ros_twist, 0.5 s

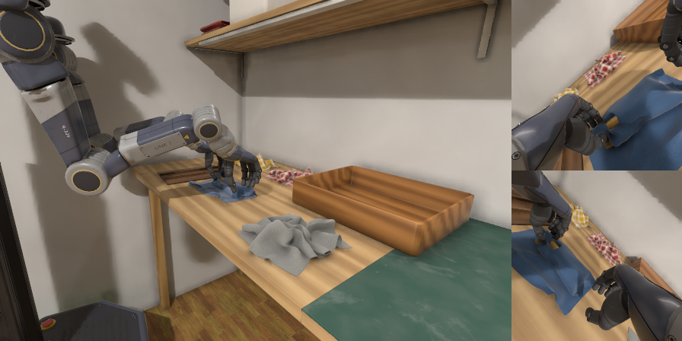R 534 -194 815, 9 5 -99, 89 44 11, 34, tips 15 22 124, 21 71 125, 4 71 125, -12 71 122, -28 74 109. L 543 4 793, 15 0 -99, -99 -4 -15, 19, tips 15 -29 124, 21 -63 126, 4 -62 126, -12 -64 122, -28 -66 109. Base. Camera 226 -893 1070, 44 86 -27, 89 -46 1

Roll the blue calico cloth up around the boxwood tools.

right_twist: {linear: {x: 0.000, y: 0.000, z: 0.000}, angular: {x: 0.00, y: 0.00, z: 0.00}}
right_gripper: {position: 0.034}
right_thumb: {thumb_x: 0.000, thumb_y: 0.000, thumb_z: 0.000}
right_index: {index_x: 0.000, index_y: 0.000, index_z: 0.000}
right_middle: {middle_x: 0.000, middle_y: 0.000, middle_z: 0.000}
right_ring: {ring_x: 0.000, ring_y: 0.000, ring_z: 0.000}
right_little: {little_x: 0.000, little_y: 0.000, little_z: 0.000}
left_twist: {linear: {x: 0.001, y: 0.002, z: 0.004}, angular: {x: 0.00, y: 0.08, z: 0.00}}
left_gripper: {position: 0.000}
left_thumb: {thumb_x: 0.001, thumb_y: -0.015, thumb_z: 0.000}
left_index: {index_x: 0.000, index_y: 0.020, index_z: -0.001}
left_middle: {middle_x: 0.000, middle_y: 0.019, middle_z: 0.000}
left_ring: {ring_x: 0.000, ring_y: 0.016, ring_z: 0.000}
left_little: {little_x: 0.000, little_y: 0.016, little_z: 0.000}
cmd_vel: {linear: {x: 0.000, y: 0.000}, angular: {z: 0.000}}
